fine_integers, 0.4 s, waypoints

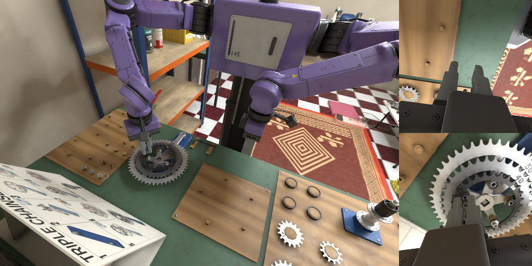R 510 -222 83, 0 1 -100, -83 56 1, 9. L 373 87 127, 0 0 -100, -100 -1 0, 24. Base. Camera 840 99 546, -70 -28 -65, -43 90 8
51022,-22167,8256,14673,-27763,-107,895,37326,8662,12718,22339,-22044,48,2411,0,0,0

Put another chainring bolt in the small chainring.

51055,-22313,7362,14678,-27803,8,0,37340,8677,12691,22338,-22041,45,2411,-3,3,4
